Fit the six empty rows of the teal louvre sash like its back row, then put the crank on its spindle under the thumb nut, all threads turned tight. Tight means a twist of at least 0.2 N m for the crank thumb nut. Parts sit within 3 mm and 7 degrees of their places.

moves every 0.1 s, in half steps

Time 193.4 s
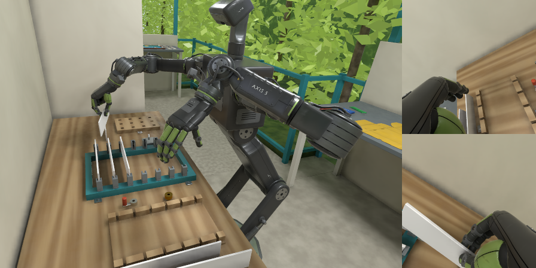C526 R406609505500600500404500474000t515539624i524554625m506553626r490543556l478541551e439570591 L495584397500600500579500562096t515512623i521394624m504394625r487393622l472396602e580560381

R584498426500492500500
R582500428500492500500
R582500428501492498500
R582500428501492498500e480502414
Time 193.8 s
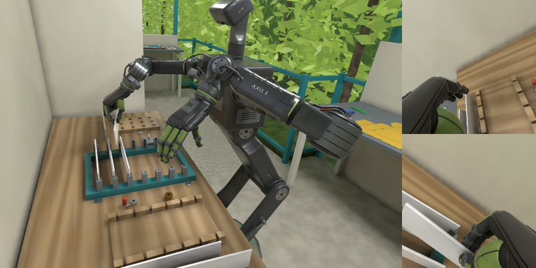C526 R424609489500600501405501468000t515539624i524554625m506553626r490543556l478541551e434572576 L495584397500600500579500562096t515512623i521394624m504394625r487393622l472396602e580560381

R581498427500492500500e483496414
R584498426500492500500
R580504431501492498500
R571512437499494497500
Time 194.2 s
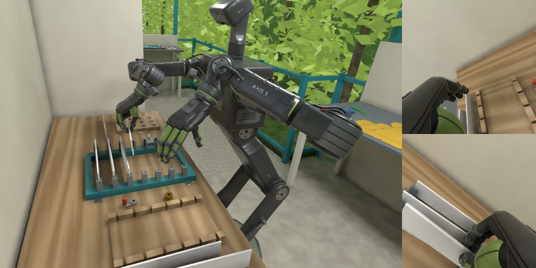C526 R442610474501600501407501463000t515539624i524554625m506553626r490543556l478541551e432572555 L495584397500600500579500562096t515512623i521394624m504394625r487393622l472396602e580560381

R555520450498496499500
R541526465500496500500
R524528482
R511524495
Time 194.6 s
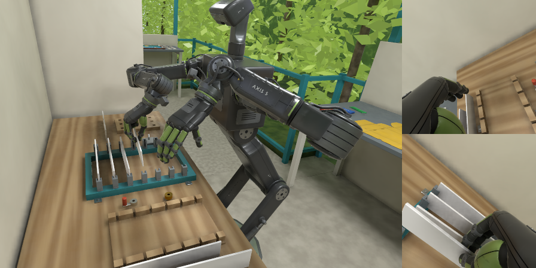C526 R450616467501600501408501461000t515539624i524554625m506553626r490543556l478541551e434576544 L495584397500600500579500562096t515512623i521394624m504394625r487393622l472396602e580560381

R503516499
hold
R501500503
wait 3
Rt501515495r499498501
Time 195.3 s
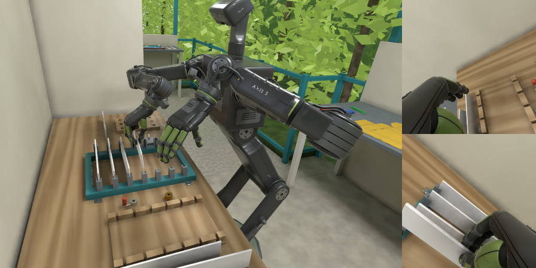C526 R450617467501600501408501461000t515538624i524554625m506553626r490542556l478541551e434577544 L495584397500600500579500562096t515512623i521394624m504394625r487393622l472396602e580560381

hold
hold
Rr500499501
Rr500499501
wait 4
R501500503501496506500
R502502504505494511500e499490494
